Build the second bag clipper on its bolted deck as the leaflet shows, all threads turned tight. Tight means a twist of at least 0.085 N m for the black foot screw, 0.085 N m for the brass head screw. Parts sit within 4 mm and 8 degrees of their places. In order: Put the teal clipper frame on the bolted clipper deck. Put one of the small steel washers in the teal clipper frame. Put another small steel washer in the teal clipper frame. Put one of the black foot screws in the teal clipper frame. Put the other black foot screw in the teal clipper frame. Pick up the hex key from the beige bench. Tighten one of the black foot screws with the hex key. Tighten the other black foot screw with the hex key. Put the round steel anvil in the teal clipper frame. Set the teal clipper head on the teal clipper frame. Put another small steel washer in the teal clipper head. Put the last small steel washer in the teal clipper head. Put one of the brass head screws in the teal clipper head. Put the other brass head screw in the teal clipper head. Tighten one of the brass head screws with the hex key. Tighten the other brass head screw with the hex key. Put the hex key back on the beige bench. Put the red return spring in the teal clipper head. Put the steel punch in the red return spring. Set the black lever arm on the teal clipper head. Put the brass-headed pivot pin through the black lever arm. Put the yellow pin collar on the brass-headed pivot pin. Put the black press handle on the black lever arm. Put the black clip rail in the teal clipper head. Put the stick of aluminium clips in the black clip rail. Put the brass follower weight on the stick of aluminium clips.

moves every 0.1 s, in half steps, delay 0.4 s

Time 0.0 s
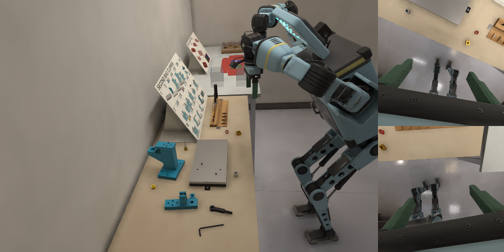C531 R590633634500600501498499600110e642582691 L558632532499600500497500600110e602599473

hold
R500496500 L500496500e496504499
R502484501e507482498 L502482501e486512499
R503470500e510464493 L502468501e482508501
R501456498500500503500e513452492 L502456501500500503500e482498504
R500446500e512448491 L503446500e487488508
R502444501e512448491 L503444500e492480511
R503452500e510450493 L500450500e494474511
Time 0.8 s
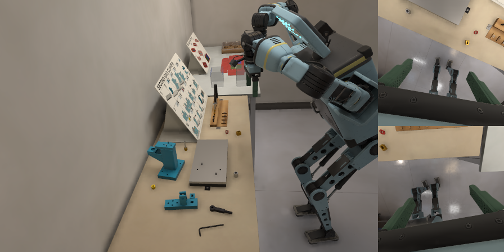C531 R591631634500600501498499600110e643580691 L558629533499600500497500600110e600600473

R503458500e509452494 L500456500e498472509
R500458500e509452494 L502458501499500502500e501470508
R500462500499500502500e509452494 L502462501e504470505
R502460501e509450494 L502458501e508464506
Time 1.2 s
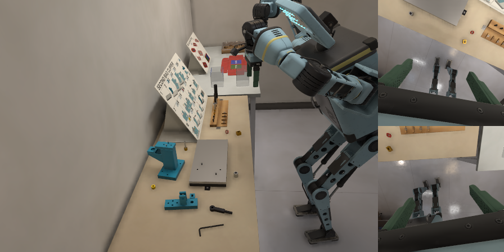C531 R591620634499600501498499600110e645569689 L559619532498600500497500600110e597598474

R502458501e509448494 L500456500e512460507
R500456500e509446492 L500456500e514458508
R498460499e508446489 L500460500e516460509
R498466499e504450488 L498468499e517462511
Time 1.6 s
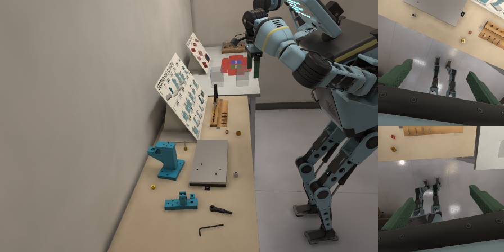C531 R591610634498600500498500600110e647559687 L559608533497600500497500600110e597591476

R497480500501500498500e501454488 L496482499501502498500e520468510
R494494501502500497500e494472491 L493498500500500497500e513482510
R493504500500500497500e491492496 L493508500500500497500
R494508501 L494512501
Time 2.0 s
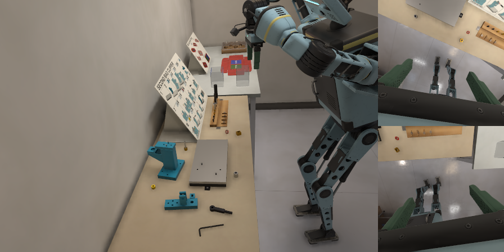C531 R591601634498600500498500600110e650547685 L559599533497600500497500600110e600582478

hold
hold
hold
hold
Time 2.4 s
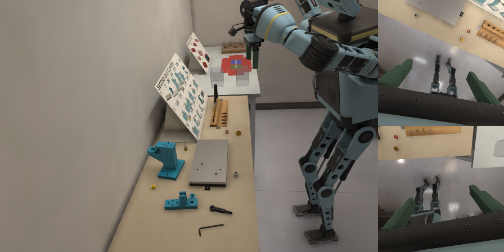C531 R590600634501600501498499600110e648541683 L558600532500600500497500600110e603578480

L497500500500500503500
L493502500499500504500
L490502500497502508500
L488504503497504510500
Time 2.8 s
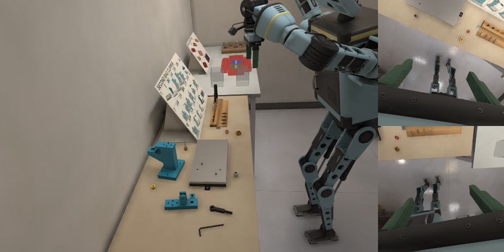C531 R590600634500600500498500600110e648541684 L558599533499600500497500600110e603578480

L482506504496504515500
L476508502497504518500
L473508502496506522500
L468506503493508525500
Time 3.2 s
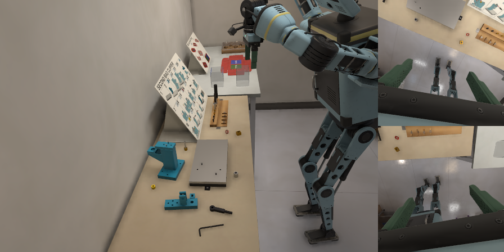C531 R590600634500600500498499600110e648541684 L556599533495600498498502600110e603578480

L464504505494512528500
L460502507494514531500
L456498509492516534500e504498491
L454492510491518538500e506492492
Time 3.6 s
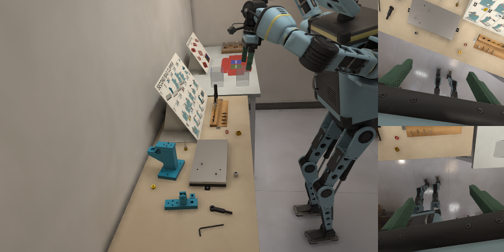C531 R590600634500600500498500600110e649541684 L551601533481598496502505600110e603579479

L454486515489522542500
L453478519489528544500
L452474524488532546500
R500500500 L454462528485536549500
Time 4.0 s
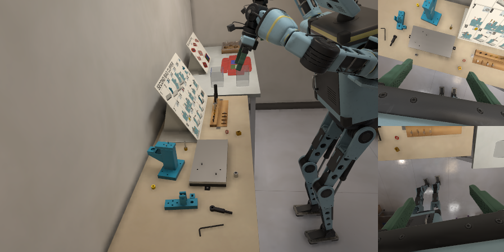C531 R590600634500600501498499600110e649541684 L541601535458590493510513599110e603579478

L459450534483540552500e509498482
L465440539480544555500e511498478
L475432543476546557500e511500478
L486424548474548558500e513502477
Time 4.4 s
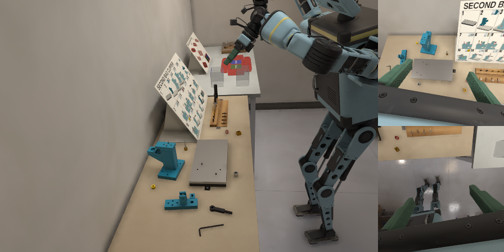C531 R590600634500600500498500600110e649541684 L531596539430571497524528593110e604579476

L498422549472548559500e511504478
L511422548468546561500
L526424548466546562500
L541428549463546565500
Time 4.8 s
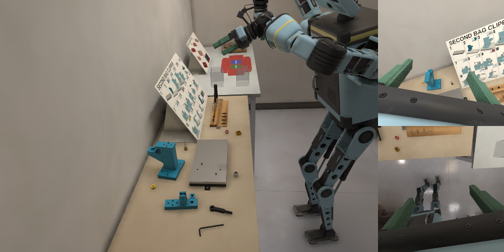C531 R590599634500600500498500600110e649541684 L524583548409538515535556575110e606579472

L555434550459544567500
L566446548457542570500
L580458546456542572500
L589476542454540570500
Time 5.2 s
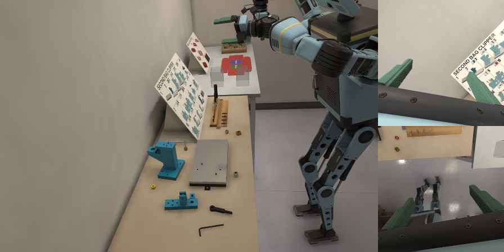C531 R590600634500600500498500600110e649541684 L526568557408507538527583549110e609580468

L597490538452540574500
L600506533450538575500
L599522525450538575500
L599538518450538575500
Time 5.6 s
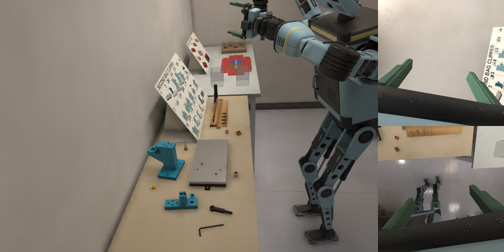C531 R590600634500600500498500600110e649541684 L540556568428482567490598515110e612581462

L594552509452536574500
L590560498453536575500
L582568487453538575500
L574574478456538572500e515502484
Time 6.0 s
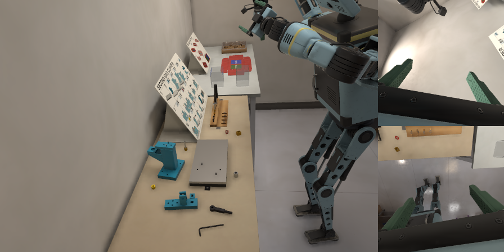C531 R590600634500600500498500600110e649541684 L564558576465484592433573487110e616582458

L563578470455540569500e514496488
L553580460456540567500
L546578452459542564500
L538578443458542559500
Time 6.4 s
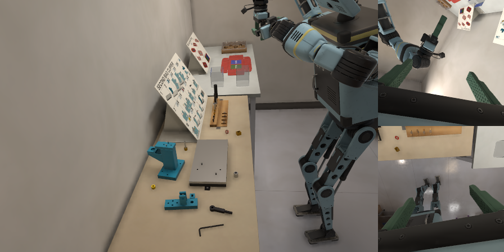C531 R590600634500600500498500600110e649541684 L583572575493509599402520492110e619583453

L527572438459540554500
L519570432460540550500
L514564428461540545500
L508558426461540541500
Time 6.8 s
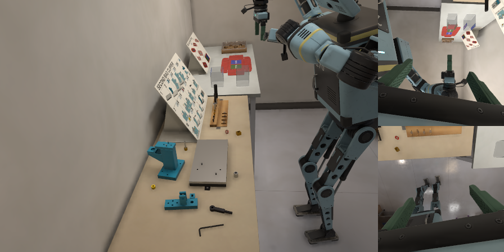C531 R590600634500600500498500600110e649541684 L594589566509542590406473522110e622584450

L503550424462538537500
L501544423463536532500
L500536424464534528500
L497530428465532523500
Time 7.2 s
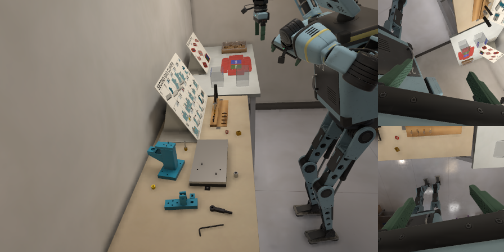C531 R590600634500600500498500600110e649541684 L598604552512571570432455558110e625584447

L495524431467530520500
L495518434469526517500
L496514436472524514500
L496510442474522511500
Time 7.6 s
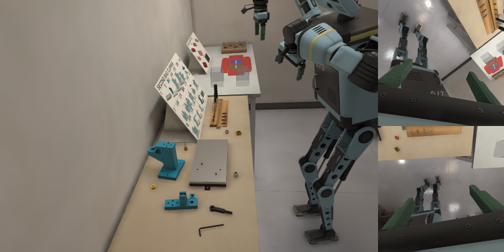C531 R590600634500600500498500600110e649541684 L598613535509589544461462584110e628585445

L496506449477518507500
L497504455478516506500
L497502460481514505500
L498502466484510505500
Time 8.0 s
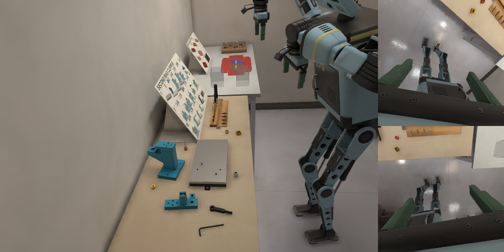C531 R590600634500600500498500600110e649541684 L598617522504597525480477595110e630585443

L498500473488508503500
L500500480492506501500e498508499
L500500487494504501500
L498500493496502499500
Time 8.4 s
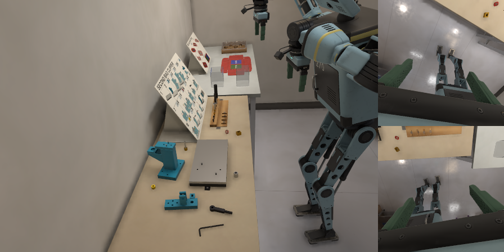C531 R590600634500600500498500600110e649541684 L597618512501600508493492599110e632585443

L500498497
hold
hold
hold
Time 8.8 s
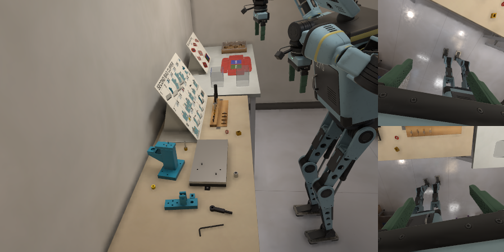C531 R590600634500600501498499600110e649541684 L597618507500600501498499600110e632586442

hold
R499500502
R492500507499500504500
R486500512498500509500
R481500518498498513500
R473500525497498518500e517508518
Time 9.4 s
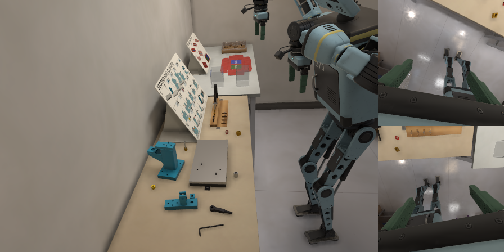C531 R590600634500600500498500600110e649541684 L597618507500600500498500600110e632586442

R467500530494498521500e521510521
R461498535493496525500e524514528
R457496540495496529500e525522534
R453494545495494534500e528526536
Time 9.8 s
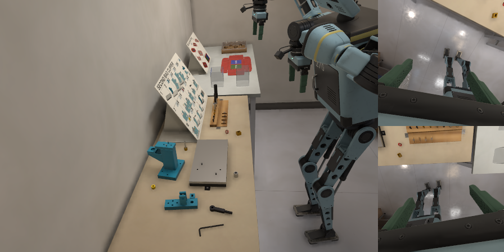C531 R587599637492600499497501600110e650543686 L597618507500600500498500600110e632586442

R451496548495492536500e528532539
R448490551495490539500e533536540
R450490552499490542500e531542541
R448488551499488544500e532550544
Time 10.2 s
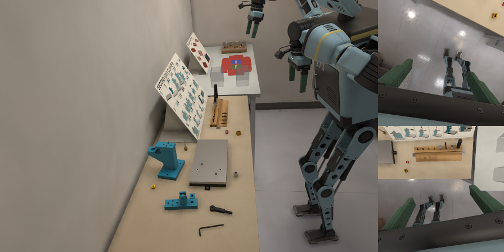C531 R579599644476597495495504600110e655546692 L597618507500600500498500600110e632585442

R449482547500484550500e532554544
R453486542501482551500e527562543
R457482533503480552500e526568542
R460482523504476554500e517578541
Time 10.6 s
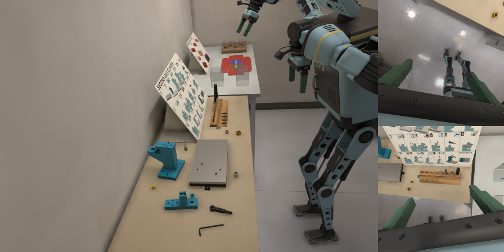C531 R567597656447584488485505599110e661554701 L597618507501600500498500600110e632586442

R464478508506474558500e512582537
R473476492508472562500e509584532
R482460484518470566500e503580525
R492432484533472573500e502564517 L500500500
